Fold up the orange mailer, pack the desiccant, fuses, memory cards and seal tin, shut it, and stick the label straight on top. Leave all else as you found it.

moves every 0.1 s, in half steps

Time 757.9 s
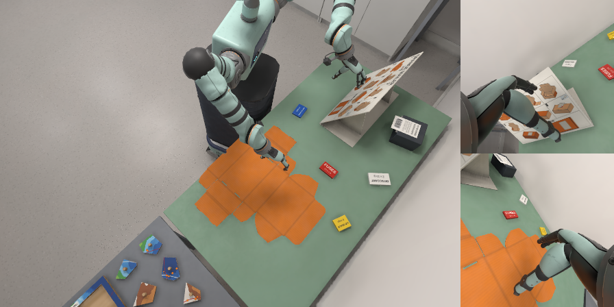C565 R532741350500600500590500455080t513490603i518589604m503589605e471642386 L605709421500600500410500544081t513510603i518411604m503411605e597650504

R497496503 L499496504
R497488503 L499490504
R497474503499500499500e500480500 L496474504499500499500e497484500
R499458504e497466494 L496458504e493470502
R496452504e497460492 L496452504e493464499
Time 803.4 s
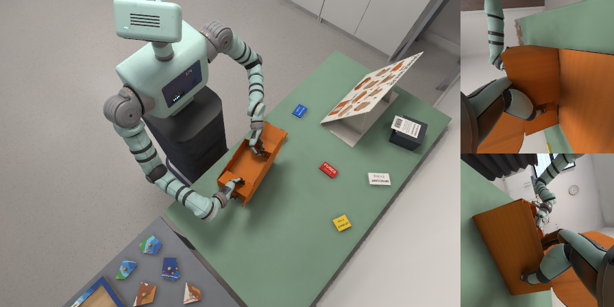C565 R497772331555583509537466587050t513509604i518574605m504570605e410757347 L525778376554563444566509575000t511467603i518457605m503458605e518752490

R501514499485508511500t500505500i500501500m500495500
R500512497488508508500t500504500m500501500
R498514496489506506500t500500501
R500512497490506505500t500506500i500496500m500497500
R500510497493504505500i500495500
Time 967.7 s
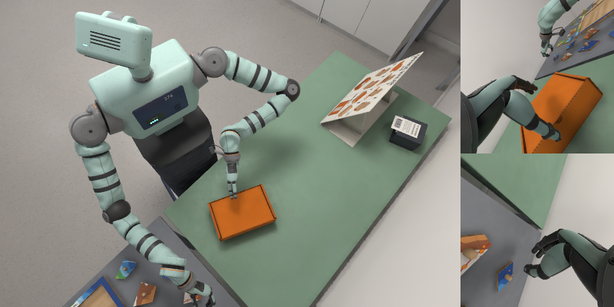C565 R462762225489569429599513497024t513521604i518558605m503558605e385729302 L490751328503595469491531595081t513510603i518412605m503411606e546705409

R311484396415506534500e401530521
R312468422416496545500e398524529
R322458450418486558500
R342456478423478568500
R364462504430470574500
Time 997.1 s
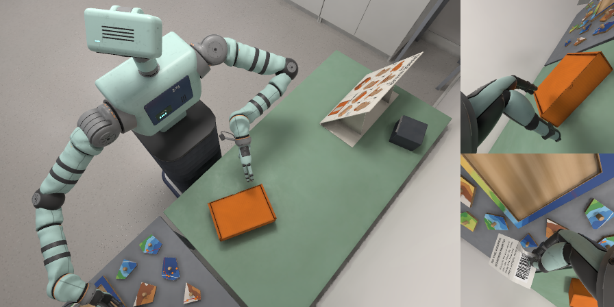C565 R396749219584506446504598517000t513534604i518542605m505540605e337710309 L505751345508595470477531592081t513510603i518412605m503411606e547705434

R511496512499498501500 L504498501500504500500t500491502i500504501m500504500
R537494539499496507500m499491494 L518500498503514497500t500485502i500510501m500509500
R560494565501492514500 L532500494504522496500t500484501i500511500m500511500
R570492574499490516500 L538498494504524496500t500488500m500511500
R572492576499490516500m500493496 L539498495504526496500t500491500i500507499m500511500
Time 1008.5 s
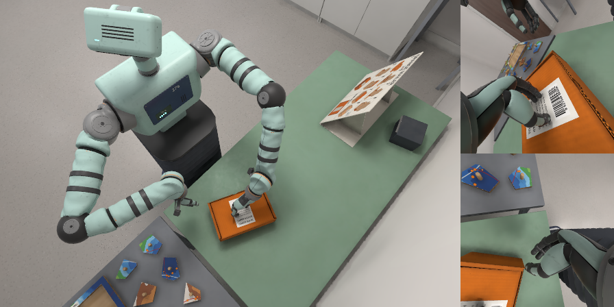C565 R453750311564576488427565520017t513524604i518554605m503554605e382685281 L499765309505599487583503555034t511483604i518437605m503437605e525671377

L500506506t502502500
L500494506t503502500
L498480509
R500496503 L489474533
L482482556
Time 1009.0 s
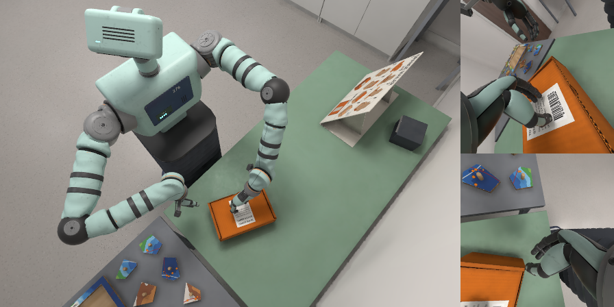C565 R453750311564576488427565521017t513524604i518554605m503554605e382685281 L498762314505599487583504555035t513485604i518437605m503437605e527667379

L485498543t499500500
L494510519
L498520509
L499524507
L500514506
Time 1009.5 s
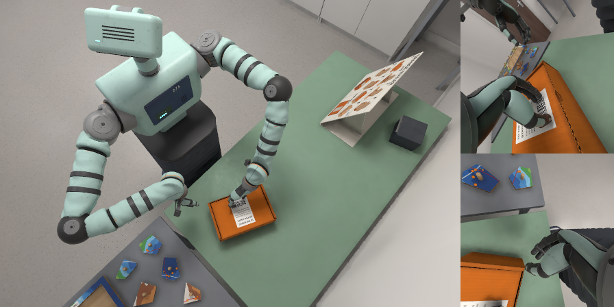C565 R453750311564576488427565520017t513524604i518554605m503554605e382685281 L496765318505599487583504555035t512484604i518437605m503437605e529669382

L499508507
Lt502500501
hold
hold
L504468504t504501501
L516434509
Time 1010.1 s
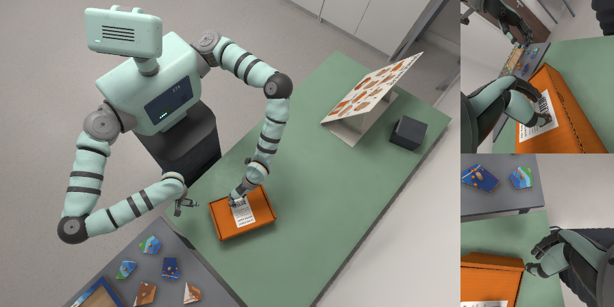C565 R453750311564576488427565521017t513524604i518554605m503554605e382685281 L496763318505599487583503555035t512484605i518437605m503437605e530666382

L542438522t501500500
L568460535
L581474541t499500500
L586480542
L586482542t499500500
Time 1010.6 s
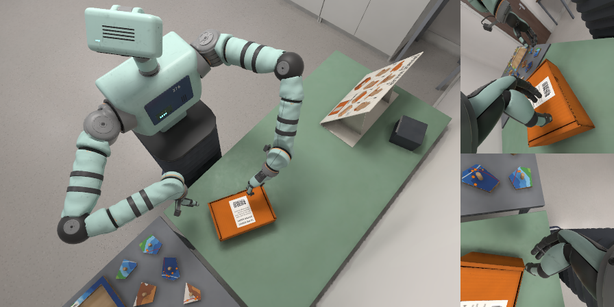C565 R453750311564576488427565520017t513524604i518554605m503554605e381685281 L517752328504599486583504555035t513485605i518437605m503437605e538658395

L584482541
L583482542
L577484540
L547490526
hold
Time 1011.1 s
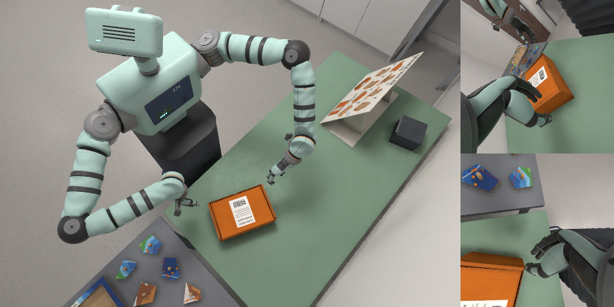C565 R453750311564576488427565520017t513524604i518554605m503554605e381685281 L535748337504599486583504555035t513485605i518437605m503437605e543657406

hold
hold
hold
hold
hold
hold
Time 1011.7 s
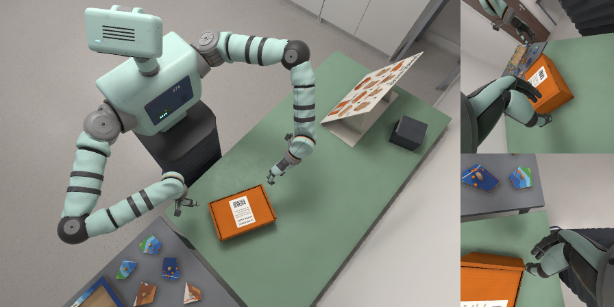C565 R453750311564576488427565520017t513524604i518554605m503554605e382685281 L535749336504599487583504555035t513485605i518437605m503437605e543656405

hold
hold
hold
hold
hold
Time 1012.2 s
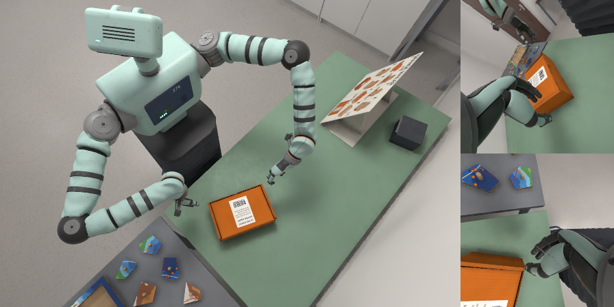C565 R453750311564576488427565520017t513524604i518554605m503554605e382685281 L535749336504599487583504555035t513485605i518437605m503437605e543657405

hold
hold
hold
hold
hold
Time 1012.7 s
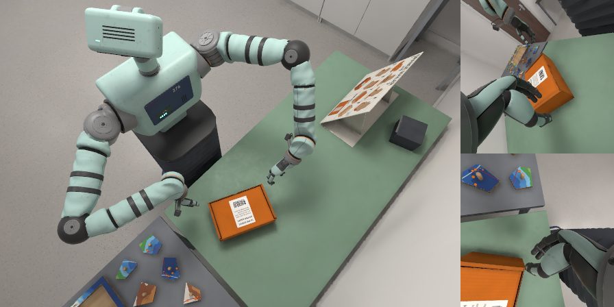C565 R453750311564576488427565520017t513524604i518554605m503554605e382685281 L535749336504599487583504555035t513485605i518437605m503437605e543657405

done
